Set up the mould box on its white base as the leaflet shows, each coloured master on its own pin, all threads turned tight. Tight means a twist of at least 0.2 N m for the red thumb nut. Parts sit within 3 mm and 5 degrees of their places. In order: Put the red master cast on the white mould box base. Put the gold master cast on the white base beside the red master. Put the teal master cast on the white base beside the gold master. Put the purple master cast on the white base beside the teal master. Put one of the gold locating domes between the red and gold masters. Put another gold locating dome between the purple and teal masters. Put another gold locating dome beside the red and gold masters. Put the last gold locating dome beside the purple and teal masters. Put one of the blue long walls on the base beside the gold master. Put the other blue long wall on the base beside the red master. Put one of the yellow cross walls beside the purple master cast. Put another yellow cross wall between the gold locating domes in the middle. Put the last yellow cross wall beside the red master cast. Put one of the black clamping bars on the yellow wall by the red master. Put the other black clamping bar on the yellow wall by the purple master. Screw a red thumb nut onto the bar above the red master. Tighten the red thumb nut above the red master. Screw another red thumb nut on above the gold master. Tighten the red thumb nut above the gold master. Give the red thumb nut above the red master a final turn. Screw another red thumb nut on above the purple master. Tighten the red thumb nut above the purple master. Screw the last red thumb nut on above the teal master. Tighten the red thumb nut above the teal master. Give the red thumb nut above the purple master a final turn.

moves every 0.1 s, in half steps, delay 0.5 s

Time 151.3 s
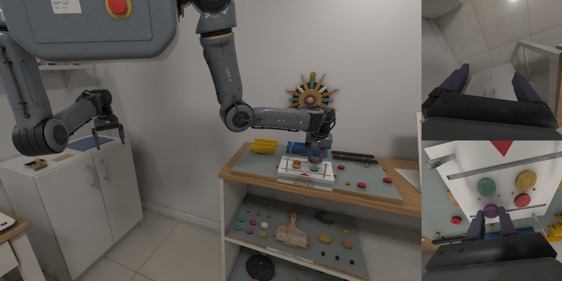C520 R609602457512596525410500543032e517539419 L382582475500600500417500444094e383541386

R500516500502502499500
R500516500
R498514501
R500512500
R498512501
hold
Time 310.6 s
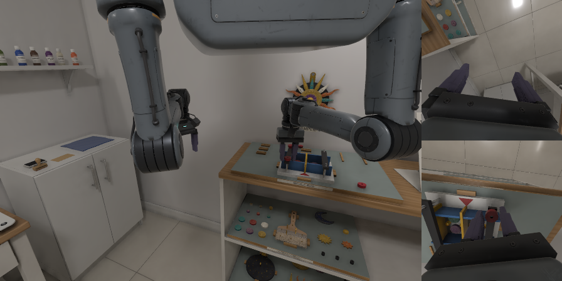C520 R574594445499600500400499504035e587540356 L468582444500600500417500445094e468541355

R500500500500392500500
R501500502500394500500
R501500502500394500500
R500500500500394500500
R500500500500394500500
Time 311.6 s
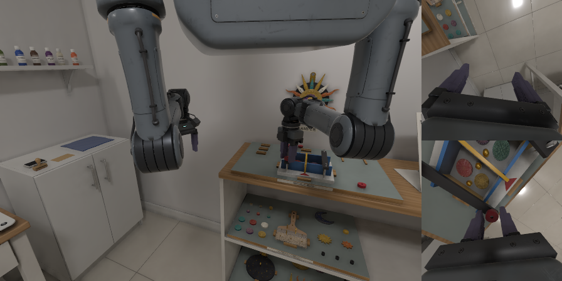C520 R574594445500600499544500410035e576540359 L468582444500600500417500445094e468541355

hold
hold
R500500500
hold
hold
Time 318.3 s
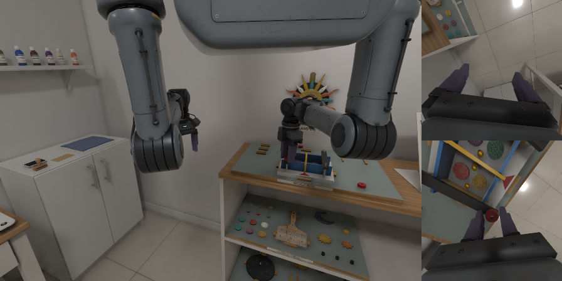C520 R574595445499600500535500406035e577540358 L468582444500600500417500445094e468541355

hold
hold
hold
hold
R501500502500544500500
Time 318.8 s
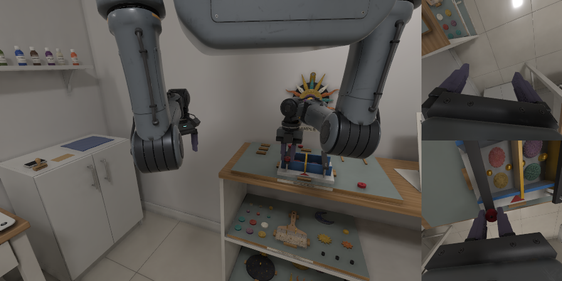C520 R574595445500600500588500452025e572540362 L468582444500600500417500445094e468541355

R501500502500586500500
R501500502500600500500
R500500500499602498500
R500500500499602498500
R500500500499600498500
R500500500497600499500
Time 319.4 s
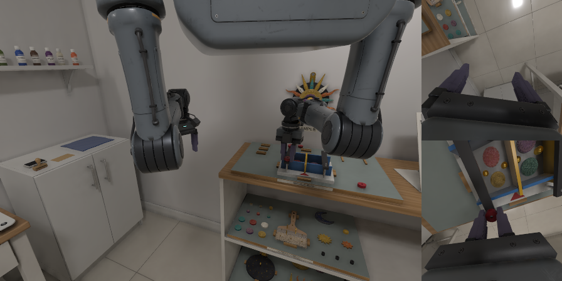C520 R574595445499600500575500434024e572540361 L468582444500600500417500445094e468541355

R500500500498602501500
R500500500500602500500
R500500500498602501500
R500500500498600501500
R500500500498600501500
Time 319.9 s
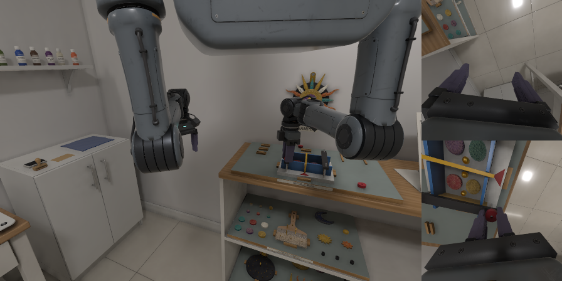C520 R574595445500600500487500401024e579540357 L468582444500600500417500445094e468541355

R500500500498602501500
R500500500498602501500
R500500500497600499500
R500500500497600499500
R499500498500600500500
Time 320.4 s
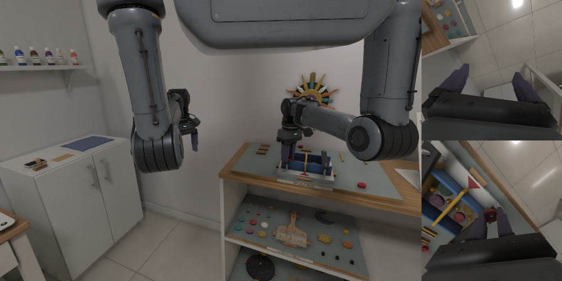C520 R574595445500600500410500456024e585540355 L468582444500600500417500445094e468541355

R499500498500600500500
R500500500500602500500
R500500500500602500500
R500500500499600498500
R500500500497600499500
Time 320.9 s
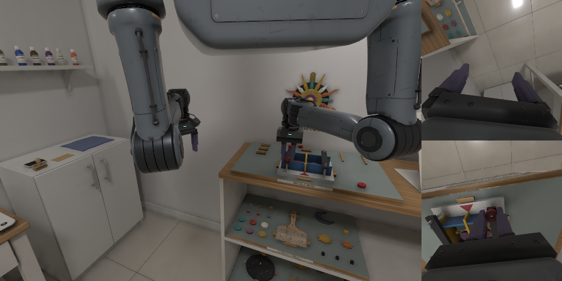C520 R574595445500600500413500550024e590540357 L468582444500600500417500445094e468541355

R500500500498602501500
R500500500498604501500
R498500501497604499500
R498500501499598498500
R500500500500482500500
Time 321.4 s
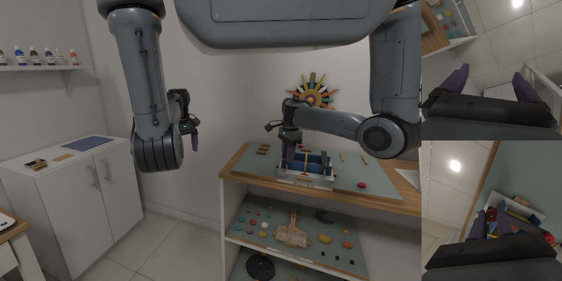C520 R574595445500600500492500600024e595540360 L468582444500600500417500445094e468541355

hold
hold
hold
hold
R500500500500500500511
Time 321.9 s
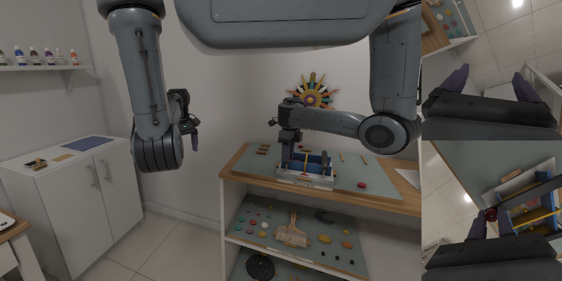C520 R574595446500600500557500582025e598540365 L468582444500600500417500445094e468541355

hold
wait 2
R500498500
R500488500
R500476500
R503470501
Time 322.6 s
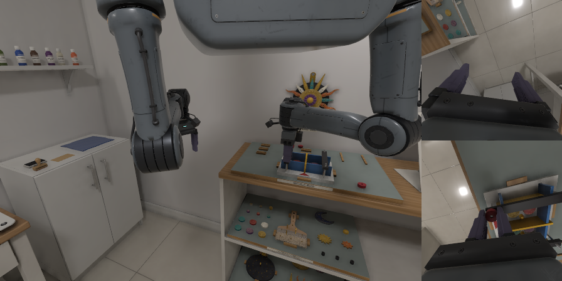C520 R574595445500600500550500586029e598540365 L468582444500600500417500445094e468541355

R500472500
R500484500
hold
hold
hold
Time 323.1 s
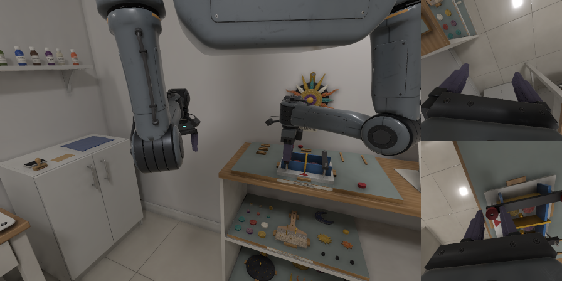C520 R574592445500600500550500586035e601540366 L468582444500600500417500445094e468541355

B503505500
B508514500
B514524500
B519533500
B523540500
B527546500
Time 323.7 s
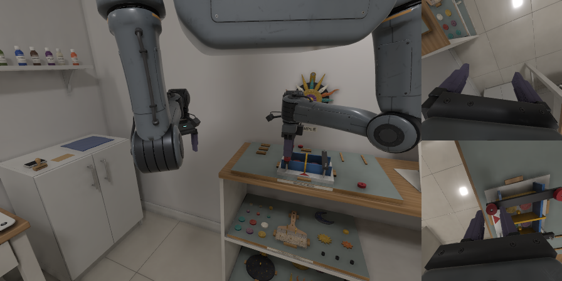C520 R574588445500600500550500586035e604539367 L468582444500600500417500445094e468541355

B530551500
B532554499
B532556499
B532555500
B530552500
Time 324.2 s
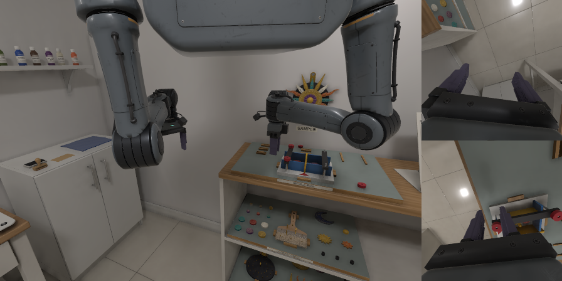C520 R559588452500600500550500586035e589539374 L453582451500600500417500445094e453541363

B528548500
B525543500
B521536500
B515527500
B510518500
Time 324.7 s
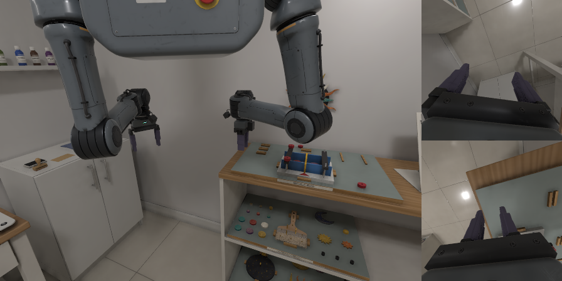C520 R528588468499600500550500586035e558539390 L422582467500600500417500445094e422541378

B505508500
hold
hold
hold
hold
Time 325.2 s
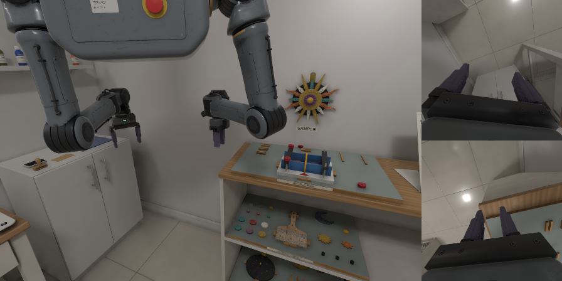C520 R504588480499600500550500586035e535539401 L399582479500600500417500445094e399541390

hold
hold
R509500499500486500507
R521500499500468500500
R538500500500444500500
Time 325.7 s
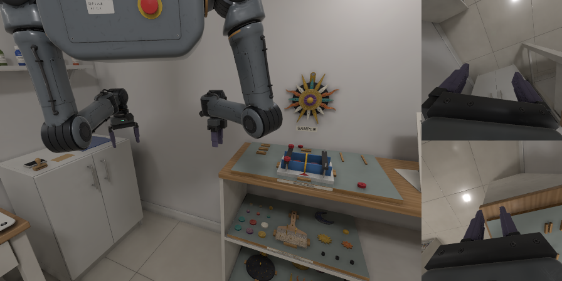C520 R503588481500600500550500586035e533539402 L397582480500600500417500445094e397541391

R549500500500424500500
R554502500500414500500
R557502500500410500500
R557500500500410500500
R558500499502410499500
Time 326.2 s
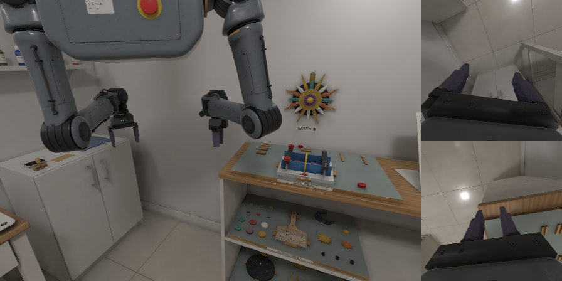C520 R505588481500600500540500592037e533539401 L397582480500600500417500445094e397541391

R558500499502410499500
R557502500500410500500
R557502500500410500500
R557500500502410499500
R557500500501410497500
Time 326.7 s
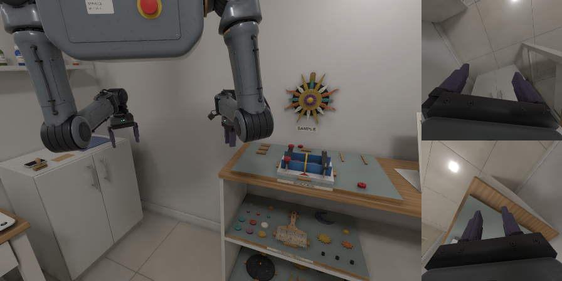C520 R520588480500600499461500592042e525540393 L397582480500600500417500445094e397541391

R559500501499410498500
R559500501500410500500
R557500500500412500500
R557500500502412499500
R557500500502410499500
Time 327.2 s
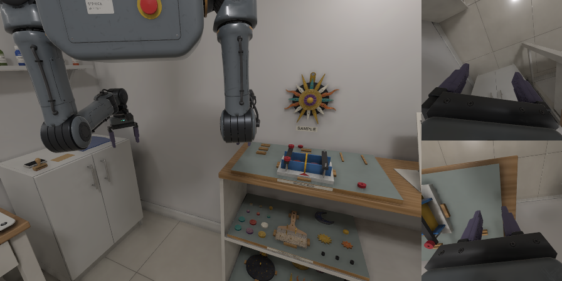C520 R536589480499600500404499530042e514541393 L397582480500600500417500445094e397541391

R557500500499410498500
R558500499499410498500
R558500499500410500500
R557502500500410500500
R557500500502410499500
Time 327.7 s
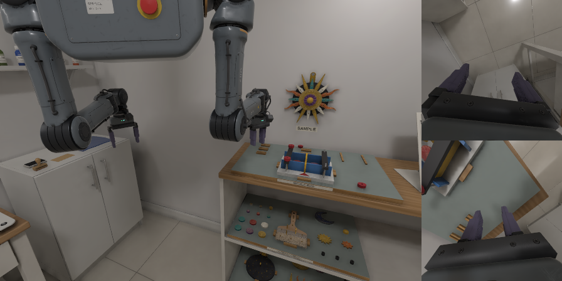C520 R552589480500600500415500447042e508541401 L397582480500600500417500445094e397541391

R558500499502410499500
R558500499499412498500
R558500499499412498500
R557500500500412500500
R552500501500418500500
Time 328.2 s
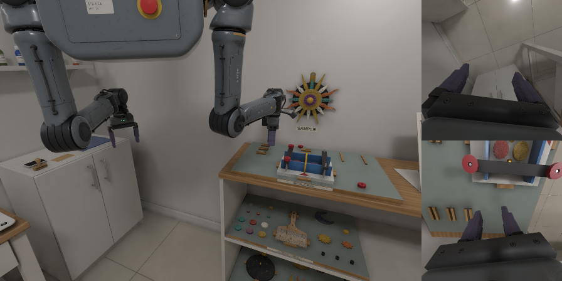C520 R568589480499600500487500401042e510542413 L397582480500600500417500445094e397541391

R540500501500436500500
R525500499500458500500
R512500500500480500500
hold
hold
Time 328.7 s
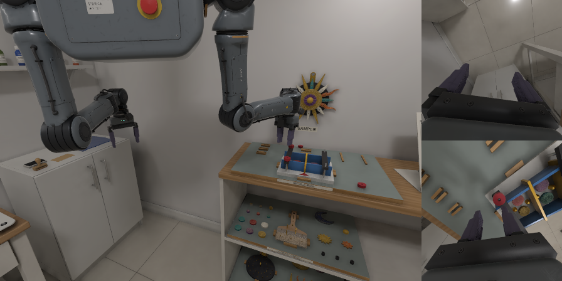C520 R584589480500600500567500425042e519540424 L397582480500600500417500445094e397541391

hold
R501510497
R501518497
R501522497
R502520499502502499500e516500488
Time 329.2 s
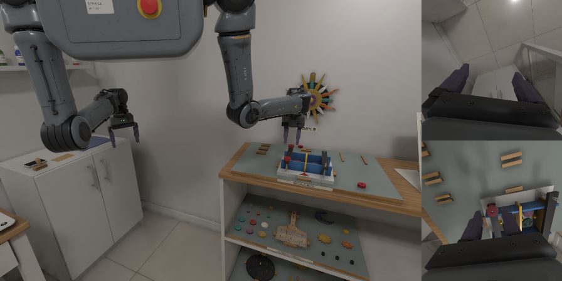C520 R591589480500600500588500453042e525538428 L397582480500600500417500445094e397541391

R501512502e511500495
R500504500500500500500
hold
R500500500500500500460
R500500500500500500460
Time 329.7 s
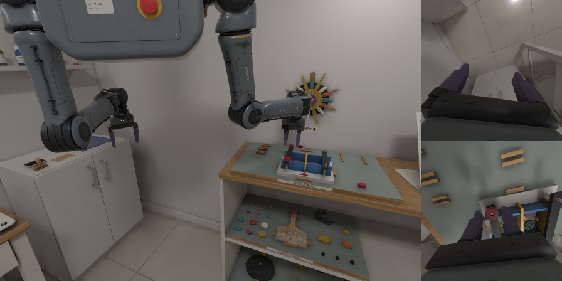C520 R591593479500600500588500453042e526539425 L397582480500600500417500445094e397541391

R500500500500500500460
hold
R500500500500500500473
hold
hold
hold
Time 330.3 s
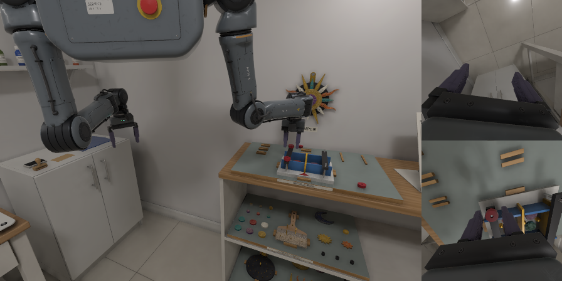C520 R591594479500600500588500452041e528539425 L397582480500600500417500445094e397541391

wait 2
R500500500500544500500
R500500500500586500500
R500500500500600500500
R500500500500602500500
R500500500500600500500
R500500500500600500500
R500500500500602500500
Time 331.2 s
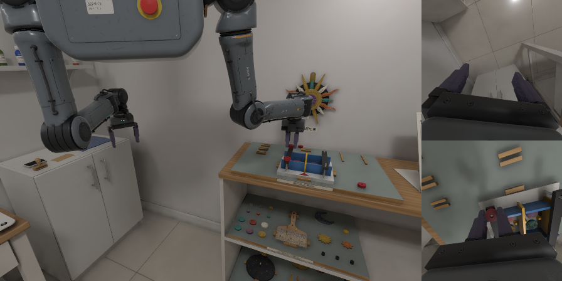C520 R591594479500600500581500441025e527539424 L397582480500600500417500445094e397541391

R500500500500596500500
R500500500500572500500
R500500500500548500500
R500500500500536500500
R500500500500534500500
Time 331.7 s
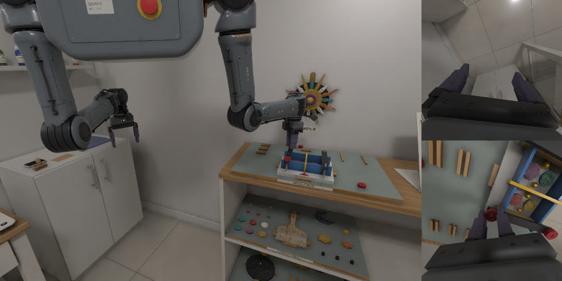C520 R591594479500600500498500400025e525540420 L397582480500600500417500445094e397541391

R500500500500534500500
R500500500500538500500
R500500500502562499500
R500500500502588499500
R500500500500600500500
